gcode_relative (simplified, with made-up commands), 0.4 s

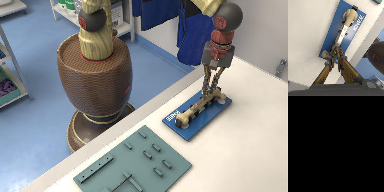R 644 -131 91, 0 0 -100, -99 -16 0, 7. Base. Camera 757 -825 730, -34 61 -72, 88 48 0

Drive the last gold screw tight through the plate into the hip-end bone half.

G91 G1 X0.2 Y0.0 Z-3.0 A-0.2 B-0.6 C0.0 S0.4
